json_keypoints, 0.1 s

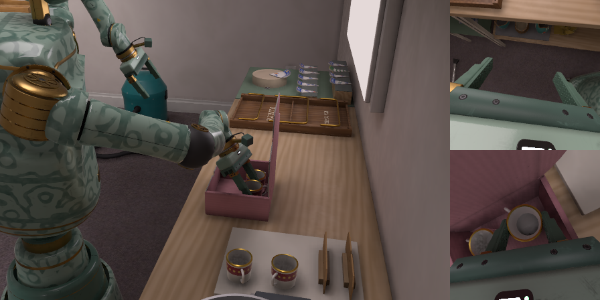R 561 -41 67, 44 -38 -82, -65 -76 0, 56. L 343 442 227, 52 2 -85, -43 -85 -28, 110. Base. Camera 218 -1042 726, 23 86 -46, 97 -25 0
{"right": {"points": [508.5, 4.2, 164.6, 585.9, -12.0, 66.7, 536.6, -69.6, 66.6]}, "left": {"points": [280.8, 439.7, 329.1, 315.0, 386.6, 208.1, 371.4, 497.6, 245.2]}, "base": [0.0, 0.0, 0.000]}

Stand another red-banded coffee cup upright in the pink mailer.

{"right": {"points": [507.9, 4.3, 149.6, 582.9, -14.7, 51.8, 538.9, -66.4, 51.6]}, "left": {"points": [280.7, 439.9, 329.0, 314.9, 386.8, 208.0, 371.4, 497.8, 245.1]}, "base": [-0.1, 0.0, 0.000]}
